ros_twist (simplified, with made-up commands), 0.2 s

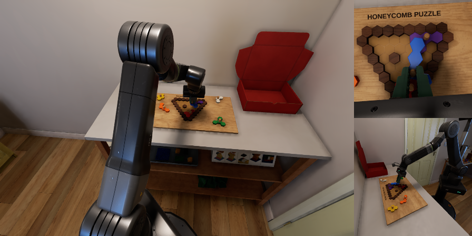R 361 -591 89, 27 -27 -93, -70 -71 0, 11. Camera -108 -57 656, 53 -47 -71, -66 -75 0

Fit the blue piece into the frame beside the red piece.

twist: {linear: {x: 0.025, y: 0.047, z: 0.000}, angular: {x: 0.00, y: 0.00, z: 0.70}}
gripper: {position: 0.000}
